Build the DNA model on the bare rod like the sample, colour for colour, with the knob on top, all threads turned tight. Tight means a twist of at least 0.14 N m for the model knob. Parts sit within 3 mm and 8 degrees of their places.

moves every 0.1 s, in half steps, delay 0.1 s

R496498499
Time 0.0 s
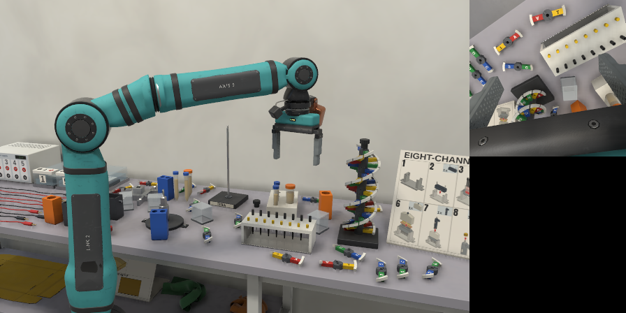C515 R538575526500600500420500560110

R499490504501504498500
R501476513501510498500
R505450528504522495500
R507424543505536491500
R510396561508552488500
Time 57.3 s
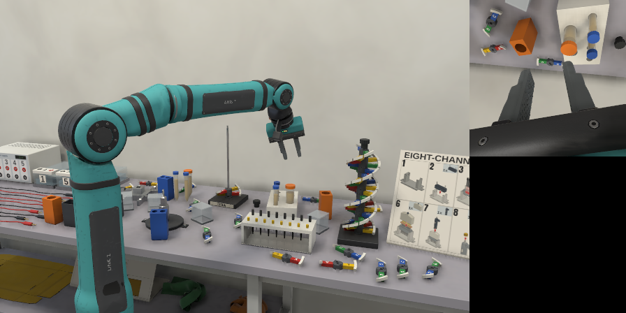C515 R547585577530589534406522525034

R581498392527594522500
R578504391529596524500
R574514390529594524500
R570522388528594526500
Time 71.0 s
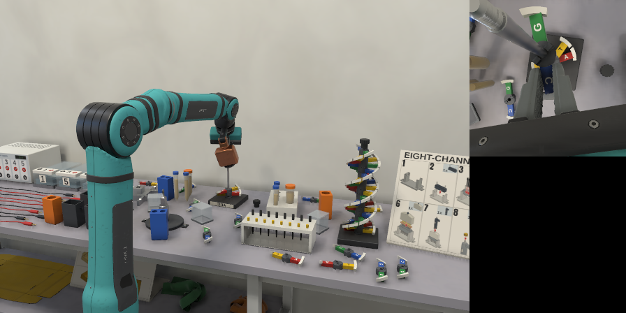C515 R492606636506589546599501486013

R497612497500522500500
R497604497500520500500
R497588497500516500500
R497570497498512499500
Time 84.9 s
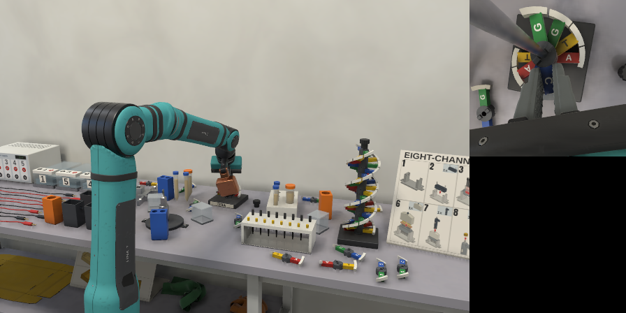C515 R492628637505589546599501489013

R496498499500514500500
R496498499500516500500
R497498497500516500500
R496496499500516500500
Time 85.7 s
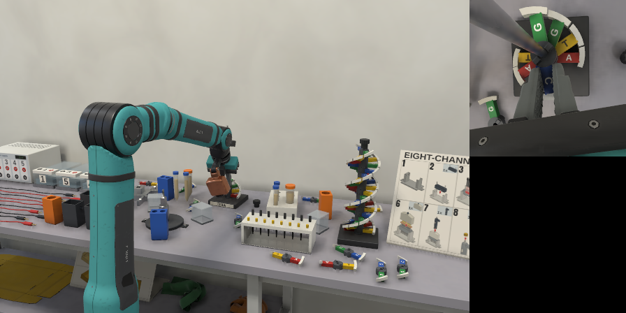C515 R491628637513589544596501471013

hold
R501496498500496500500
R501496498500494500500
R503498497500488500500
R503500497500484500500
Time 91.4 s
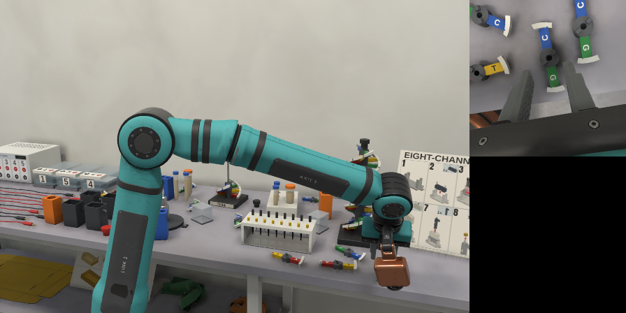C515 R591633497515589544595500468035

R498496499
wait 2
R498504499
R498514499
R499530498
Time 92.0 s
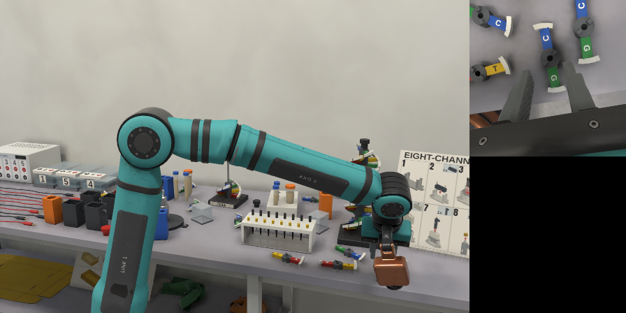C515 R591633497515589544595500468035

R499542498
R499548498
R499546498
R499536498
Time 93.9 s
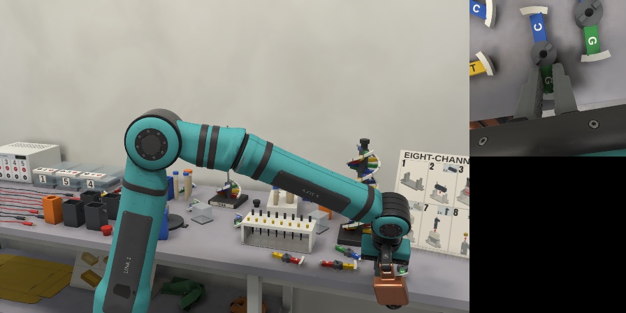C515 R592643496515589544595500468013

R472416536502490501500
R456408556502484501500
R436408584503478503500
R423414601501476502500
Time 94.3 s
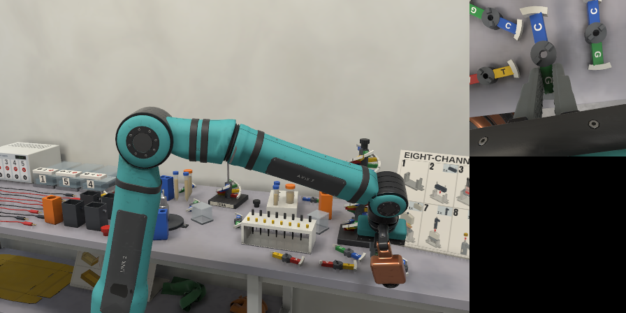C515 R587629503512588545596501473013

R416416616504474501500
R417418620504474499500
R420420625504474499500
R424422626503474497500
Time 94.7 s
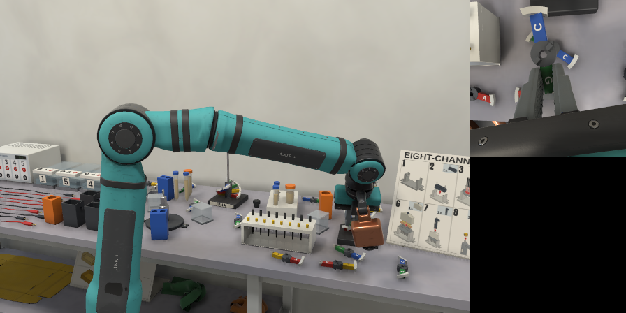C515 R573615523505588547599501488013

R425424631503476497500
R425422631504478495500
R425422631505478497500
R423424630505478497500
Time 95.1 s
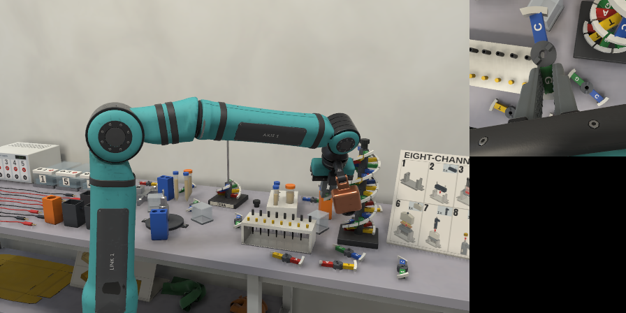C515 R562603543500588548600499501013

R423424630505478497500
R421424630502480499500
R420422627502480499500
R418424627502480501500
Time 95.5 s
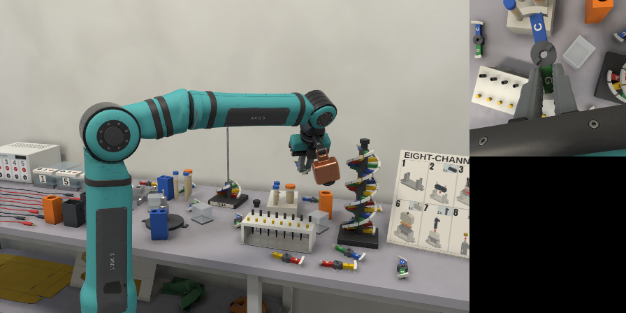C515 R549591565496587549599497514013

R414426626502480501500
R412426623502480501500
R411428623502480501500
R409430622501482502500
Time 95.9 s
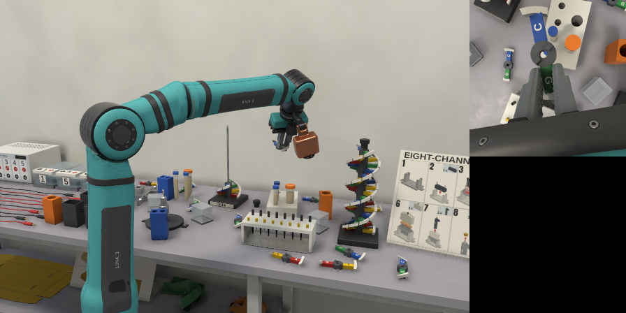C515 R535578587490587548597497525013

R405434621501482502500
R400436622501482502500
R396442621501482502500
R397452619499484504500
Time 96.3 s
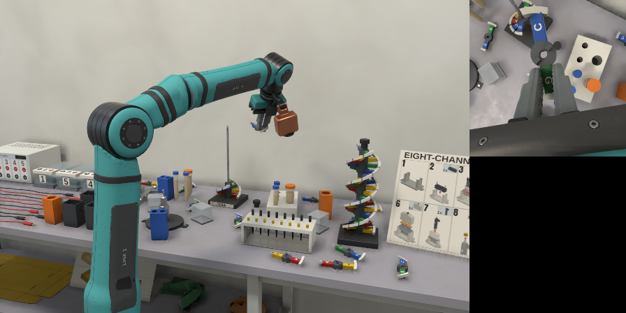C515 R519566608484587546593498535013

R401472612497486503500
R410494602496488501500
R426516581496490499500
R444530559496492499500
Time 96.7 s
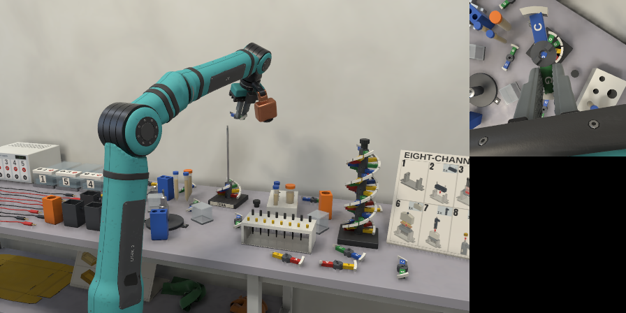C515 R502560628480588543590500543013

R469532531
R486526513
R498514501
hold
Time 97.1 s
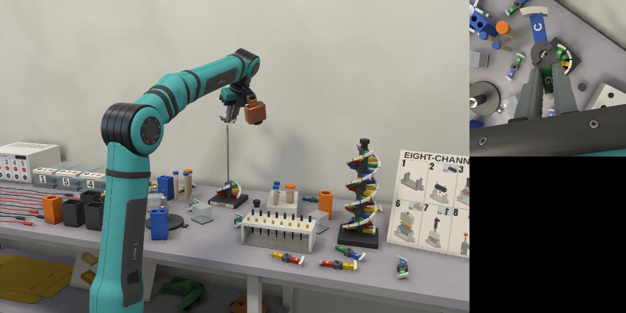C515 R495566637478589541588500547013

hold
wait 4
R501498496
hold
hold
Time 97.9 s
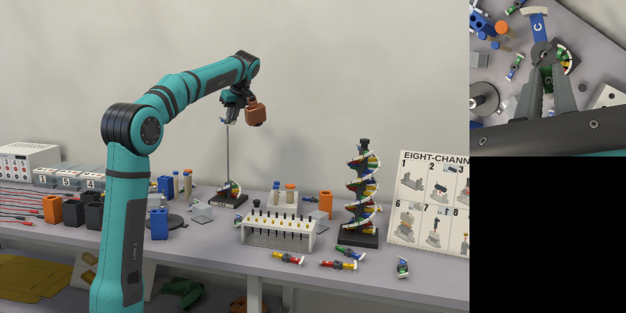C515 R495567636479589541588500547013

hold
hold
R498500499
R498504501
R495508503
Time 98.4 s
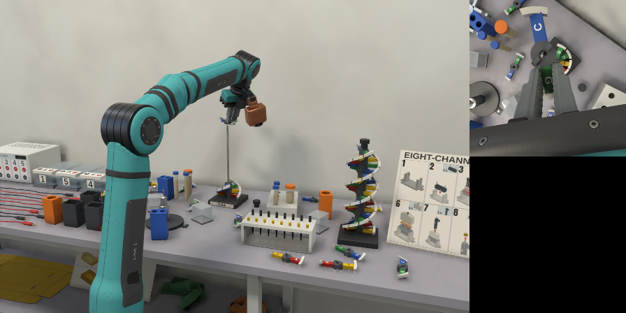C515 R495567636479589541588500547013

R498510501
R498510499
R499510498
R499510498
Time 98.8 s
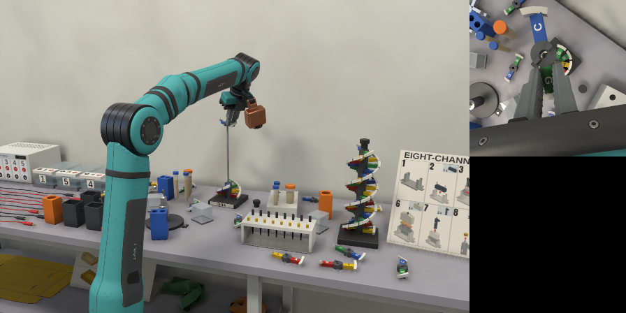C515 R495569637479589541588500547013

R499510498
R499510498
R499510498
R499508498
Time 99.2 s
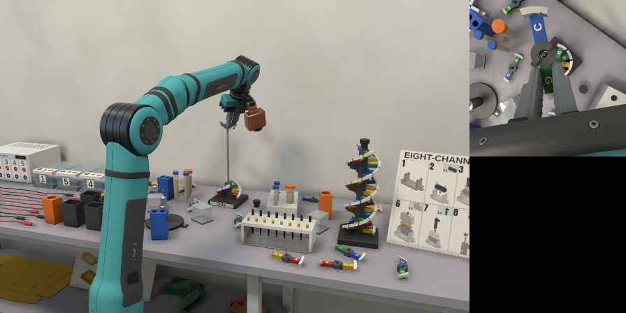C515 R495571637478589541588500547013

hold
hold
hold
R499502498
R499506498
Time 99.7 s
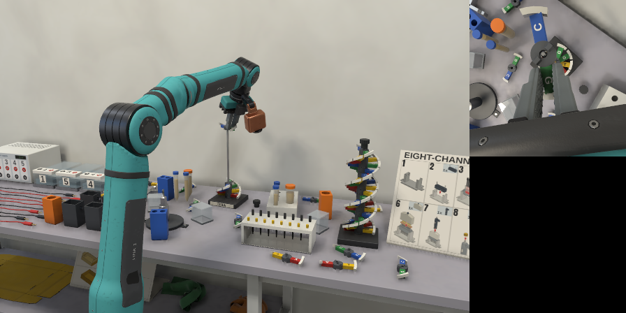C515 R495572637479589541588500547013

hold
hold
R501498498
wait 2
R499508498
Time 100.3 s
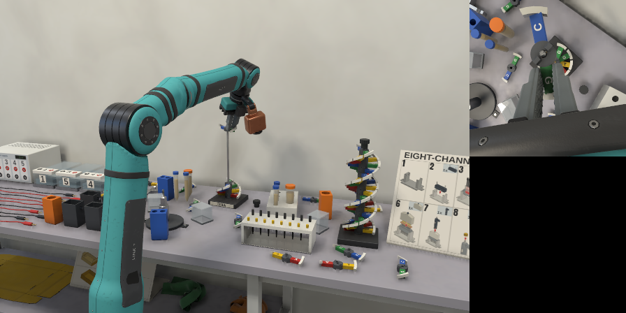C515 R495574637478589541588500547013

R499524496
R499550496
R501574498
R501598498
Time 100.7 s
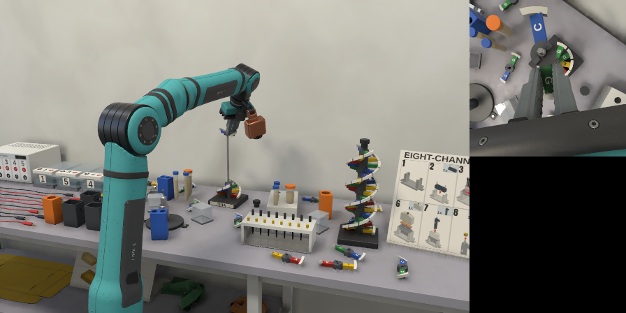C515 R495579637478589541588500547013

R501614498
R499624498
R499624498
R499622498
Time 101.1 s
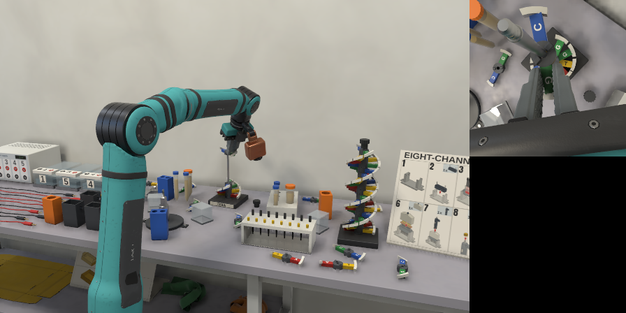C515 R495599637478589541588500547013

R499614498
R499600496
R499580496
R499552496
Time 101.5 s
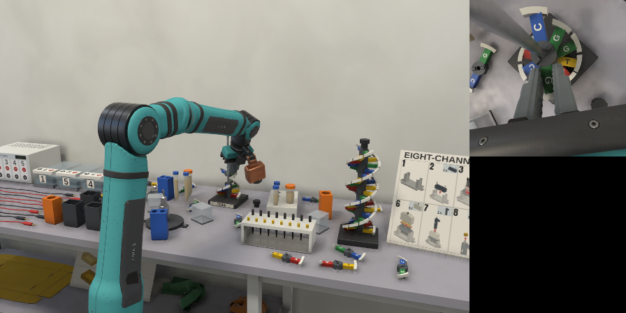C515 R495621637478589541588500547013

R499528498
R499510498
R499502498
hold
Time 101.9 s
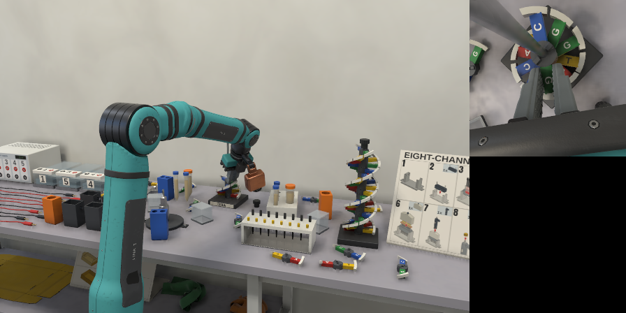C515 R495625637479589541589500546013

hold
R501498498500498500513
hold
hold
R499496498
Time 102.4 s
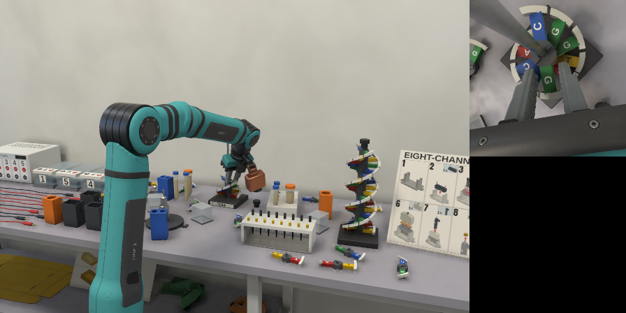C515 R495625637478589541588500547026

R499490496
R502482492
R507464483
R510442472502496499500
R505420460506486493504
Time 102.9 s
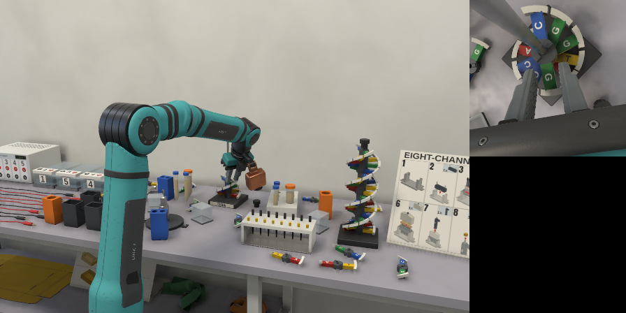C515 R496622635478589541588500547026

R493404450512472485500
R474402449517456476506
R457404453518442465500
R441416467516432457504
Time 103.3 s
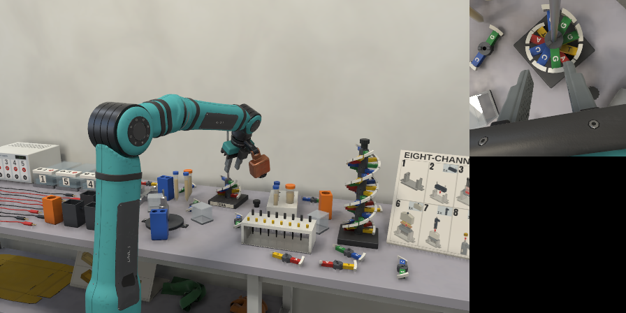C515 R494606627479588543577488562036

R431426481514426450500
R421438493510422449500
R417446500508420448500
R413454507506420448500
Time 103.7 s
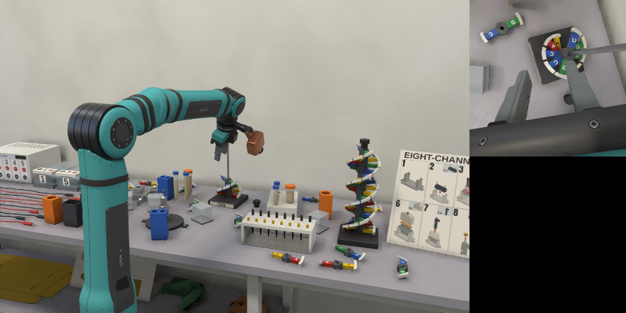C515 R484595624485589543542467584040

R411460509505420450500
R408468510505418452503
R407480514503416457500
R404490517503414459500
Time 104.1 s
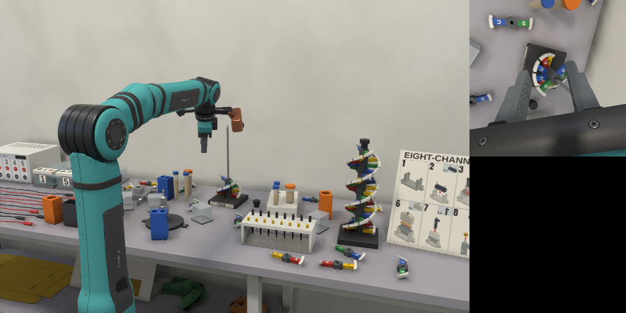C515 R468588626494592540485460590041

R404500519502412463500
R400508518501412465500
R400514518500412469500
R399522520498410468500
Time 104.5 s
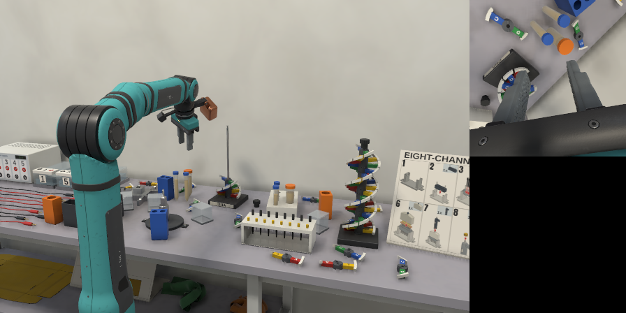C515 R449588630496593537428471563043

R399526520498410470500
R399532520496410470500
R398536518495410472500
R398540518495410472500
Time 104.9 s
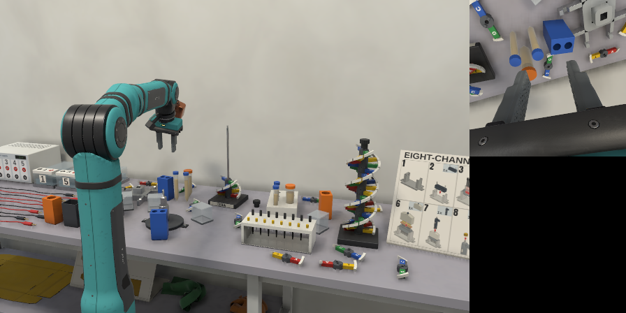C515 R434592634495594533403487522043

R400542516493410473500
R400542516493410473500
R402544517491408473500
R403546515493408473500
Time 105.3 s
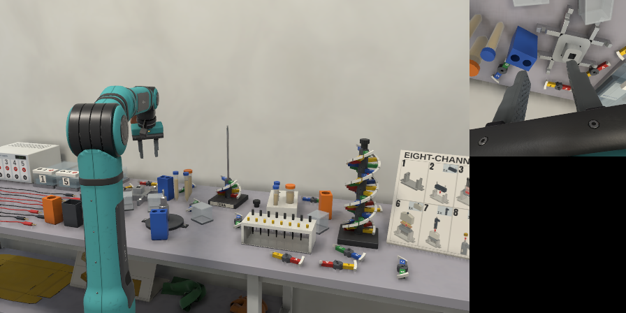C515 R416599637496596526406504467043

R403546515491410473500
R403548513491410473500
R403548515491410473500
R407550514490408475500
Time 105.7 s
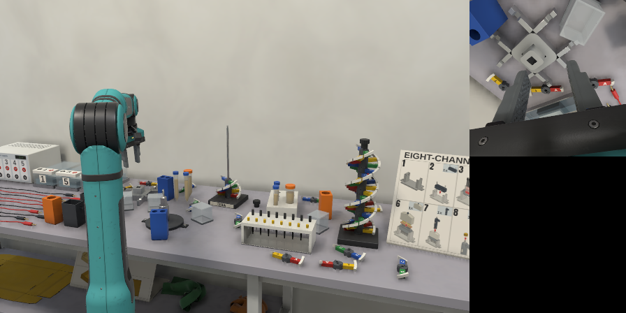C515 R397609641501598519445516418043

R409548515488410474500
R410550517488410474500
R411550521490410475500
R414550526490408476500
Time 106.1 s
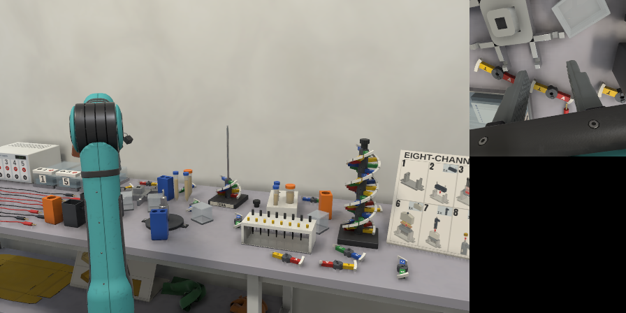C515 R380618644508599515500515401043

R419550532492408477500
R425550538493412479500
R435546540495420482500
R450536538496436484500
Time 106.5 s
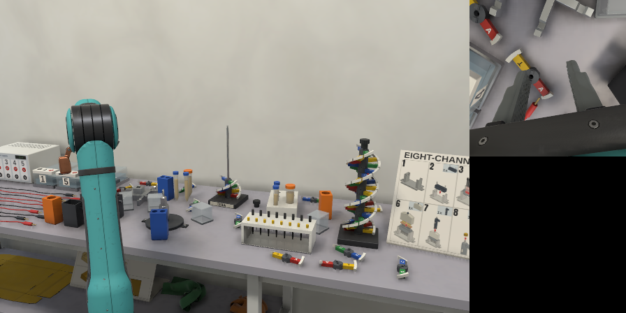C515 R366628650514598516553506416043

R466524532497454489500
R482514520500472494500
R492504508
hold
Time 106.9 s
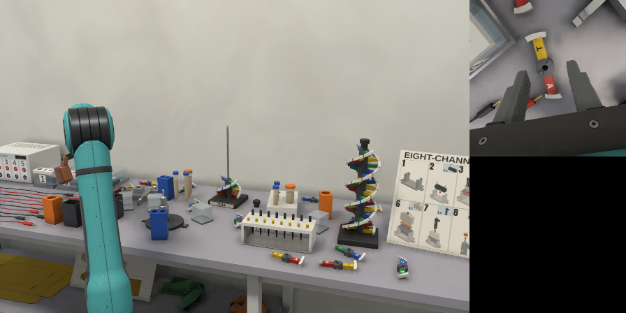C515 R361633656516597518575500433043

R499496498500500500500
hold
hold
R501504498
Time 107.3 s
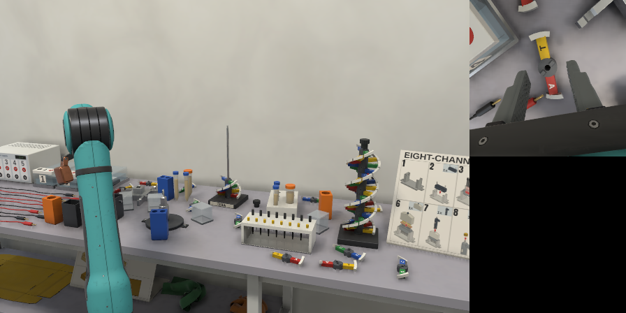C515 R360633656516597518575500434043

R500514500
R498530499
R498544501
R498550499
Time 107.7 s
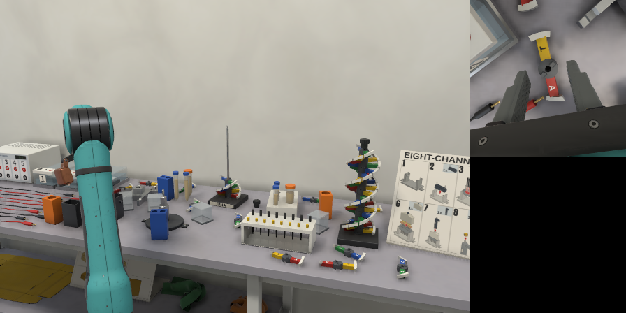C515 R360635656516597518575500434043

R498548499
R499534498
R499522498
R501508498
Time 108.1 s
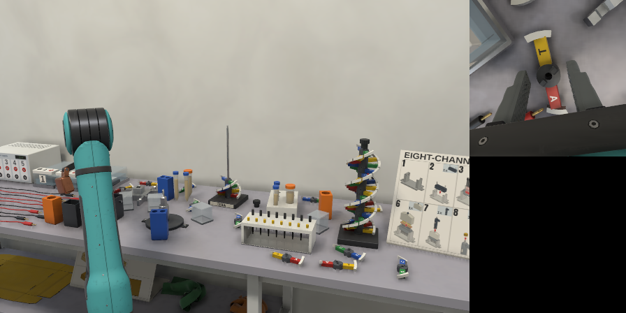C515 R360644657516597518575500434043

hold
hold
hold
R501498498500500500460
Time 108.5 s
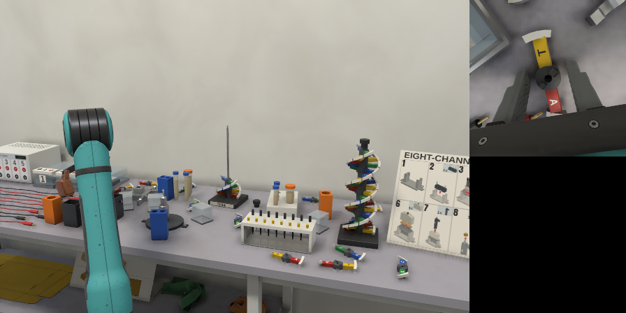C515 R360645657516597518575500434043

R501498498500500500460
R501498498500500500465
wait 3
R499488498
R501474498
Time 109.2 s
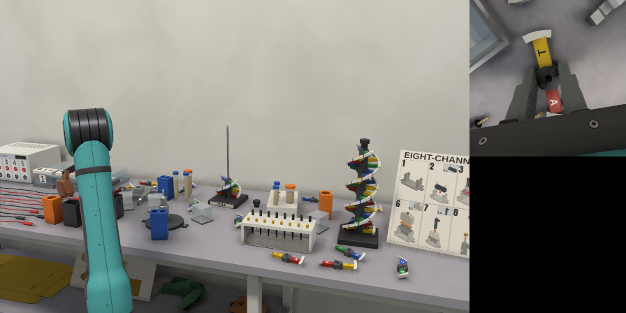C515 R360645657516597518575500434025

R502450494502502501500
R509430490503510503500
R523412477509524506500
R541404465512540509500
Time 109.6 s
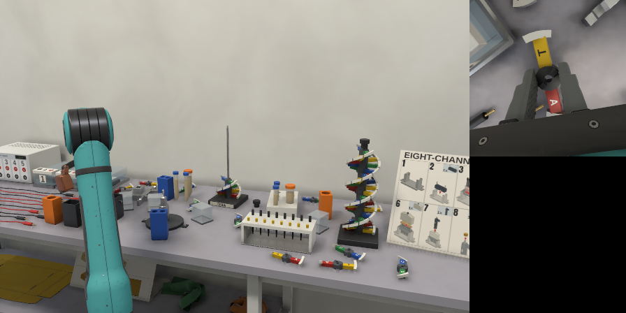C515 R360639656516597518574501433025

R566410454513560512500
R589422446514576516500
R611444441512588518500
R622458440509594519500
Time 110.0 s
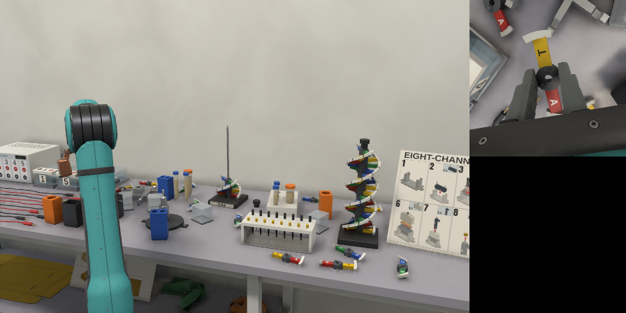C515 R370624650515597521549511413025

R628472440505596520500
R634480441503596519500
R639484440504594518500
R641486439505596514500
